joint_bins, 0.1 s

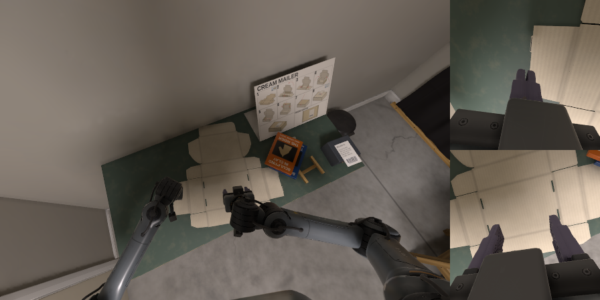R joints 13 33 -67 128 -1 -94 73, 320 -64 181, 43 -1 -90, -3 -100 0, 70. L joints -6 19 -28 108 -3 -96 27, 361 210 78, 8 24 -97, -10 -96 -25, 2. Torso joints 756. Base. Head -8 68. Camera 216 -8 884, 37 -5 -93, -14 -99 0

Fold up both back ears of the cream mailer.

133 145 120 132 126 139 139 190 132 118 139 115 127 139 121 1 128 128 128 128 128 128
